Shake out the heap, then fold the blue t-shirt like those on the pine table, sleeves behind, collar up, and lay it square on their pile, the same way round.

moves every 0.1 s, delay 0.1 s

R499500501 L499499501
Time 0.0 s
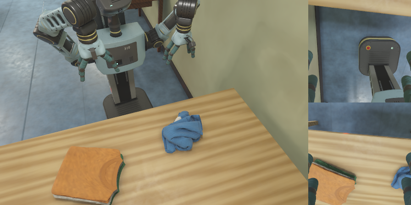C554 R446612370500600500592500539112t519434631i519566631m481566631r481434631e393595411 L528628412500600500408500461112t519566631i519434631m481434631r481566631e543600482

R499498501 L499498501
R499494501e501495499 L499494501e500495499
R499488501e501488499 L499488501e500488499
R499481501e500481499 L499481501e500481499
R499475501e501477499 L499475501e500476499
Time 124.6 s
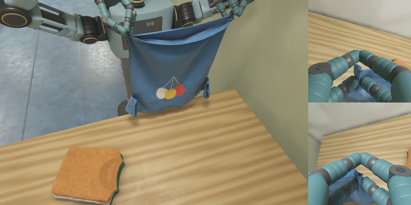C554 R479561354544560433410534472000t519497631i519506633m481507632r481493632e388563387 L556561376502560420410466472000t519504631i519495633m481492629r481507628e600575460

hold
hold
hold
hold
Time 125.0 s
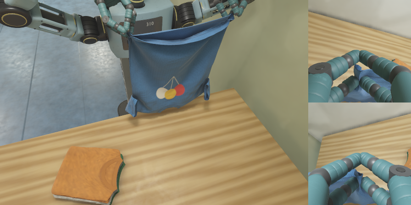C554 R479561354544560433410534472000t519497631i519506633m481507632r481493632e388563387 L556561376502560420410466472000t519504631i519495633m481492629r481507628e600575460

hold
hold
hold
hold
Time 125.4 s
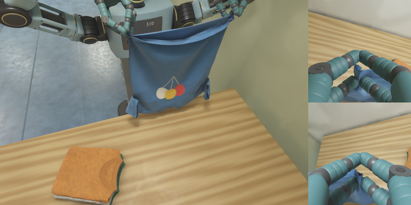C554 R479561354544560433410534472000t519497631i519506633m481507632r481493632e388563387 L556561376502560420410466472000t519504631i519495633m481492629r481507628e600575460

hold
hold
hold
hold
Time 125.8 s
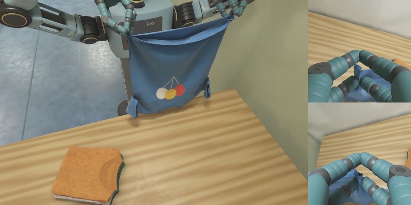C554 R479561354544560433410534472000t519497631i519506633m481507632r481493632e388563387 L556561376502560420410466472000t519504631i519495633m481492629r481507628e600575460

hold
hold
hold
hold
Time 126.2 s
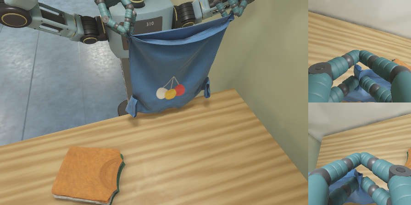C554 R479561354544560433410534472000t519497631i519506633m481507632r481493632e388563387 L556561376502560420410466472000t519504631i519495633m481492629r481507628e600575460

hold
hold
hold
hold
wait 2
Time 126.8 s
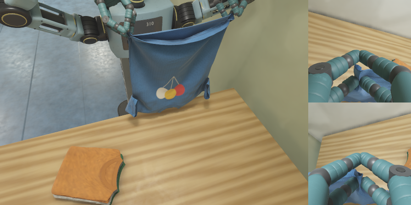C554 R479561354544560433410534472000t519497631i519506633m481507632r481493632e388563387 L556561376502560420410466472000t519504631i519495633m481492629r481507628e600575460

hold
hold
hold
hold
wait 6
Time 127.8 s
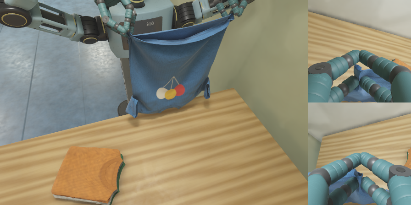C554 R479561354544560433410534472000t519497631i519506633m481507632r481493632e388563387 L556561376502560420410466472000t519504631i519495633m481492629r481507628e600575460

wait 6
R499499502500500499500 L499500503
R497500507501500498500 L497501508500500502500
R495502513502500497500 L496501514500501503500
R493503518503499497500 L494502519500501504500
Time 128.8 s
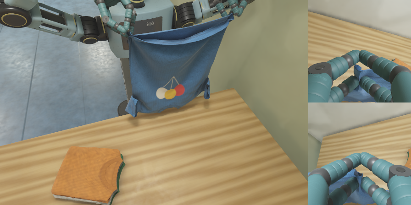C554 R479561354544560433410535472000t519497631i519506633m481507632r481493632e387563388 L556561377501560420410465472000t519504631i519495633m481492629r481507628e600575460

R492503521503499496500 L494502521500501505500
R492502521503499496500 L494503521500501505500
R492503520503499496500 L495503520501501505500
R493503520503499496500 L495503520501501505500
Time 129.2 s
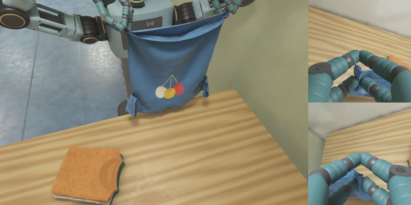C554 R477562361547560436412539472000t519497631i519506633m481507632r481493632e384565389 L554562383497560420412460473000t519504631i519495633m481492629r481507628e601578464

R493503520503499496500 L495503520501501505500
R493503520503499496500 L494503520500500505500
R493504519504499496500 L494504520501501505500
R493507517504499498500 L494506518502501504500
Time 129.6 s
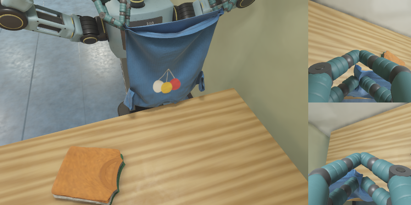C554 R475563367551560438415545473000t519497631i519506633m481507632r481493632e381567390 L552563390493560420414455474000t519504631i519495633m481492629r481507628e602581467

R494510514504499500500e493504505 L495510515503502503500
R496513512504498501500e494504504 L496513512504502501500
R496514512504498501500e494504504 L497514511504502501500
R496514512504498501500 L496514512505503501500
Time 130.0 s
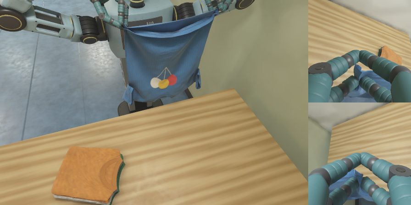C554 R473566372553561441416547474000t519497631i519506633m481507632r481493632e378568392 L551566395490561422416453474000t519504631i519495633m481492629r481507628e603584470

R496514511505498502500 L496514512505503501500
R497516508505497502500 L497516509505503501500
R498518506505497502500 L498517505504502501500
R499519503504497502500 L499519502505502501500
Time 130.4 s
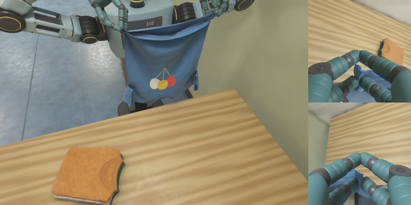C554 R472571376553566446416547474000t519497631i519506633m481507632r481493632e376570392 L549571399486566426415453474000t519504631i519495633m481492629r481507628e603587472

R499519502504498502500 L499519502505502501500
R499519502504498502500 L499519502505502501500
R499519502504498502500 L498519502504503500500
R499519502504497502500 L498518502504503500500
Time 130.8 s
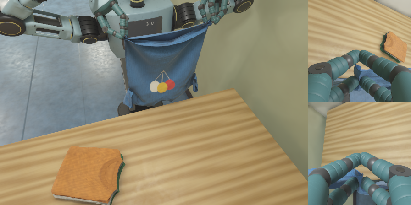C554 R472577376553569450415546474000t519497631i519506633m481507632r481493632e375573392 L549577399484569429416453474000t519504631i519495633m481492629r481507628e604590473

R500518501504498502500 L499518501504502500500
R502513495503498503500 L501514495504501499500
R504509488501499504500 L503509488503501498500
R506505483499500504500 L505505482502500497500
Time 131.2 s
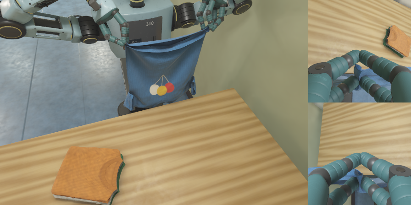C554 R472585376552573456415545473000t519497631i519506633m481507632r481493632e374575391 L549584399482572433415455474000t519504631i519495633m481492629r481507628e604592474

R506504481499500504500 L505503480501500496500
R506503480499500503500e508495495 L505503480501500496500
R506503480499500503500 L504503480501500496500e499490491
R506503481498500503500 L505503480501500496500
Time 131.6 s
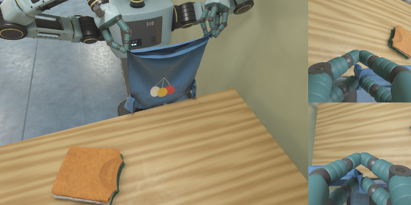C554 R475586370549575456413541473000t519497631i519506633m481507632r481493632e377574388 L551586392485575436413459473000t519504631i519495633m481492629r481507628e604590470

R506503481498500504500 L505503481501500496500
R506503481498500504500 L506503480500500496500
R507504480498500504500 L505504480500500496500
R507507480498500504500 L505506479501500496500
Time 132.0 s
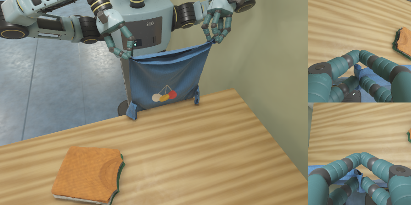C554 R477588362546576454411536472000t519497631i519506633m481507632r481493632e380573386 L553588385488577437411463473000t519504631i519495633m481492629r481507628e604587467

R507510479499500504500 L505510479502500495500
R507512479499500504500 L505512478502500495500
R507513478499500504500 L505513478502500495500
R507513478499500505500 L506512478502500496500
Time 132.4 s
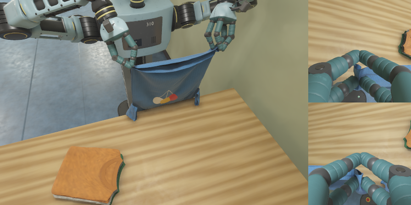C554 R479591355542578454409532472000t519497631i519506633m481507632r481493632e384572382 L555591377492578439409469472000t519504631i519495633m481492629r481507628e603584462

R507513478500500505500 L506513478502500496500
R507513478500500505500e512497492 L506513478502500496500
R507513478499500504500 L505513478502500496500
R507513478499500504500 L505513478502500496500
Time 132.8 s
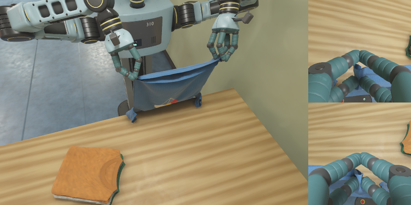C554 R482595348538580454408527472000t519497631i519506633m481507632r481493632e388572379 L557595370495580441408473471000t519504631i519495633m481492629r481507628e603583457

R507513479499500505500 L505513478501501496500
R507514480499500505500 L505514478502500496500
R507516481500499505500 L505516480502500496500e496496485
R506516481500499504500 L505516480503500496500e495494485
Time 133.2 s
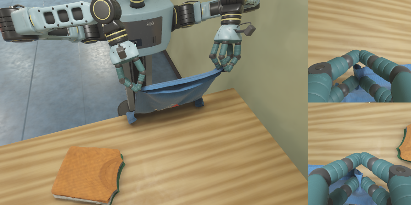C554 R485600339532582453406520471000t519497631i519506633m481507632r481493632e393571376 L560600361499582443407479471000t519504631i519495633m481492629r481507628e602582451

R506517481501500504500 L505517481503500496500
R506517481500500504500 L504517481503500496500
R506518481500500505500 L504517481503501496500
R506518481500500505500 L505517481503501496500
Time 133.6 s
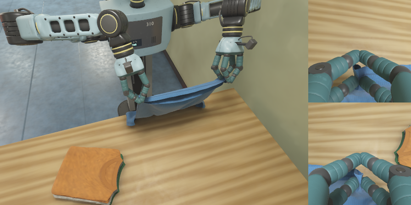C554 R487606332528584454406516471000t519497631i519506633m481507632r481493632e398572373 L562607354503584447406484470000t519504631i519495633m481492629r481507628e600580446

R506518481500500505500 L505517481502501496500
R506517483501499504500 L505517482502500497500
R505517484 L504518483502500498500
R505517484500500502500 L504517484502500498500
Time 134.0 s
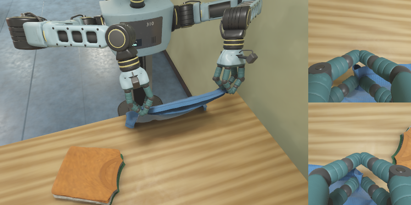C554 R489612326524586455405511471000t519497631i519506633m481507632r481493632e403574370 L563612348505586449405489471000t519504631i519495633m481492629r481507628e598580440

R505517484500500502500 L503518484502500498500
R505518485500500503500 L504517484501500498500
R505518485 L504518484501500498500
R504518484500500502500 L504517484501500498500
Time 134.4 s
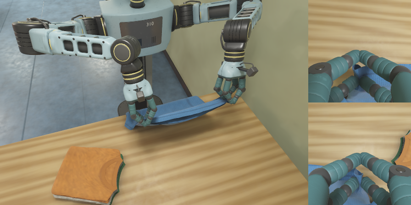C554 R491619320521587456405508470000t519497631i519506633m481507632r481493632e407576367 L565619341508587452405492471000t519504631i519495633m481492629r481507628e597581435

R504516485500500502500 L504516485502500498500
R503511490 L503511490
R501505496500500501500
hold
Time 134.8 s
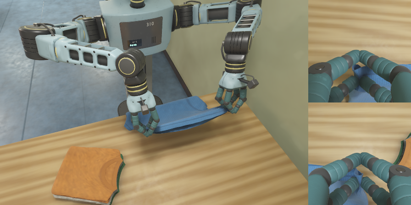C554 R493625314519588456405505470000t519497631i519506633m481507632r481493632e411578365 L567625336509588454405495470000t519504631i519495633m481492629r481507628e595583430

hold
hold
hold
hold
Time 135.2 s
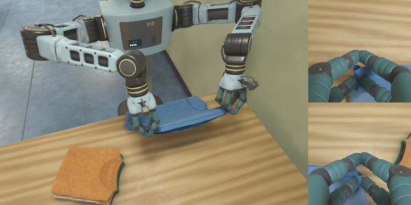C554 R493625314518588456405505470000t519497631i519506633m481507632r481493632e411578365 L567625336509588454405495470000t519504631i519495633m481492629r481507628e595583430

R499500502 L499499502 B501500500
R499499504 L498499504 B503500500
R498499506e499496502 L498499506 B504500500
R498500507 L497500507 B506500500
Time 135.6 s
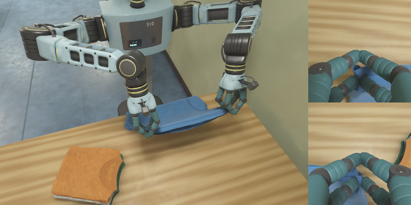C554 R493625314518588456405505470000t519497631i519506633m481507632r481493632e411578365 L567625336509588454405495470000t519504631i519495633m481492629r481507628e595583430

R496500509 L497499510 B508500500
R496499512 L496499512 B510500500
R495499513 L496500513 B511500500
R495499515 L495500515 B512500500
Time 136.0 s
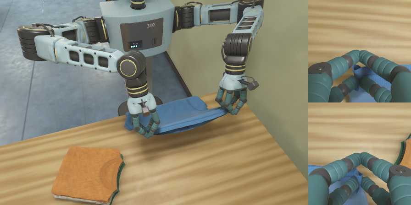C554 R493625314518588456405505470000t519497631i519506633m481507632r481493632e410577363 L567625335509588454405495470000t519504631i519495633m481492629r481507628e597583429

R494499517 L495499517 B513500500
R494499518 L494499519e504498510 B515500500
R494500520 L494499519e504498511 B516500500
R494500519 L494500519 B516500500
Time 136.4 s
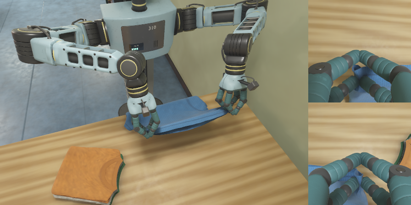C554 R493625314518588456405505470000t519497631i519506633m481507632r481493632e409576358 L567625335510588454405495470000t519504631i519495633m481492629r481507628e600583427

R494500520 L493500520 B516500500
R493499521 L493499521 B517500500
R493499522 L493499522 B517500500
R493500521 L494500521 B516500500
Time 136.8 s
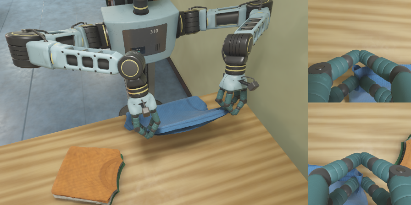C554 R493625313518588456405505470000t519497631i519506633m481507632r481493632e408576353 L567625335510588453405495470000t519504631i519495633m481492629r481507628e604583424

R494500520 L494500520 B516500500
R493499520 L493499520 B516500500
R494499519 L494499519 B515500500
R494500518 L494499518 B514500500
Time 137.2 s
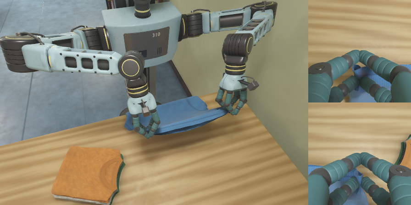C554 R493625314519588456405505470000t519497631i519506633m481507632r481493632e407575348 L567625335510588453405495470000t519504631i519495633m481492629r481507628e608584422

R494500517 L494499517 B512500500
R495499515 L495499515 B511500500
R496499514 L495499514 B510500500
R496499512e498496503 L496500512 B509500500
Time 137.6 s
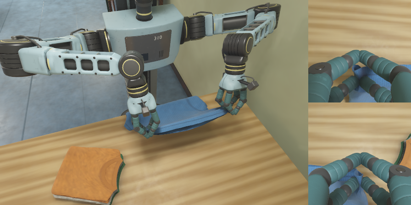C554 R493625314518588456405505470000t519497631i519506633m481507632r481493632e407575344 L567625336509588454405495470000t519504631i519495633m481492629r481507628e610585420

R497500509 L497500509 B507500500
R497500507 L498500507 B505500500
R498499506 L498499506 B503500500
R498499504
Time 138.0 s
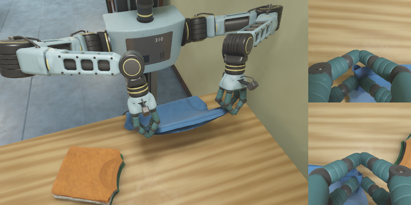C554 R493625314518588456405505470000t519497631i519506633m481507632r481493632e407574342 L567625336510588454405495470000t519504631i519495633m481492629r481507628e612585419

hold
hold
hold
hold
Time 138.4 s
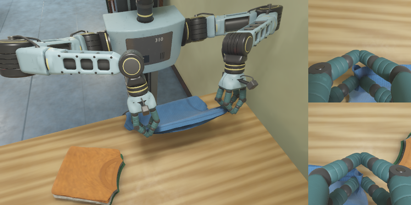C554 R493625315518588456405505470000t519497631i519506633m481507632r481493632e407574341 L567625336509588454405495470000t519504631i519495633m481492629r481507628e612585419

R501506495 L501506495
R503512489 L503512489
R504517485501500501500 L504517485501500499500
R505518483 L504518483
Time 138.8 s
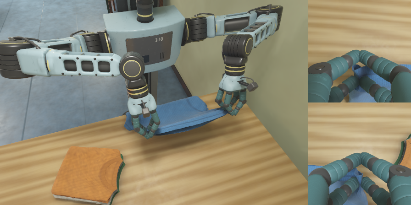C554 R494627313518588456405505470000t519497631i519506633m481507632r481493632e407575341 L567627335509588454405495470000t519504631i519495633m481492629r481507628e612586418

R505518483 L504517483
R504518484500500501500 L504517484
R504518484 L504517484501500499500
R504518484500500501500 L505518484
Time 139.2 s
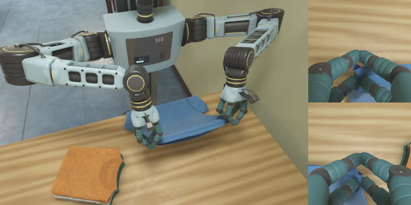C554 R496633307517589458405504471000t519497631i519506633m481507632r481493632e410577338 L569633329510589455405496470000t519504631i519495633m481492629r481507628e611587413

R505519484 L504520484
R504521485500500501500 L504521485
R504522486500500501500 L504522486501501499500
R504522486 L504521486
